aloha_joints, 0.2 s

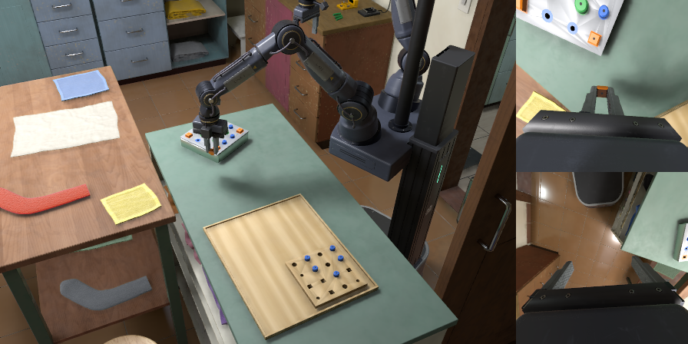R joints -33 32 5 75 -19 86 41, 446 -1 309, 0 0 -100, 0 100 0, 110. L joints 22 35 -42 76 13 60 54, 372 603 110, 0 0 -100, -91 -41 0, 19. Torso joints 561. Base. Camera -691 1522 1157, 52 -57 -64, -74 -67 -1
[0.390, 0.603, -0.738, 1.323, 0.228, 1.054, 0.935, 0.17, -0.577, 0.558, 0.092, 1.313, -0.324, 1.500, 0.721, 1.00, 0.561, 0.000, 0.000, 0.000]

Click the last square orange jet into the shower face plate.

[0.288, 0.622, -0.719, 1.333, 0.196, 1.045, 0.969, 0.00, -0.577, 0.558, 0.092, 1.313, -0.324, 1.499, 0.721, 1.00, 0.561, 0.000, 0.000, 0.000]
